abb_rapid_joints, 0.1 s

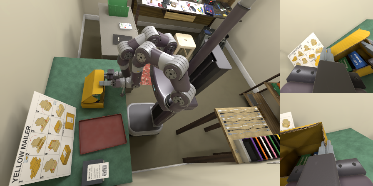R joints -14 67 42 87 17 -102 6, 520 -138 120, 100 -4 -6, -4 -100 -3, 6. L joints -43 43 44 99 41 -88 -45, 485 -5 217, 99 -2 -11, -10 -65 -75, 4. Torso joints 781. Base. Camera 439 466 946, -24 -46 -85, -97 12 21
T_ROB_R: MoveAbsJ [-14.2,66.6,42.0,87.5,16.7,-101.9,6.1], vmax, fine, tool0;
T_ROB_R: g_MoveTo 6.0;
T_ROB_L: MoveAbsJ [-42.9,42.9,44.1,98.7,41.2,-88.3,-45.4], vmax, fine, tool0;
T_ROB_L: g_MoveTo 3.6;
Set_torso [781.2];
Set_base [0.0,0.0,0.0];

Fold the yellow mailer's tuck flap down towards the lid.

T_ROB_R: MoveAbsJ [-14.2,66.5,42.0,87.6,16.7,-102.0,6.1], vmax, fine, tool0;
T_ROB_R: g_MoveTo 0.0;
T_ROB_L: MoveAbsJ [-41.9,41.9,43.0,100.5,39.5,-84.0,-49.8], vmax, fine, tool0;
T_ROB_L: g_MoveTo 15.0;
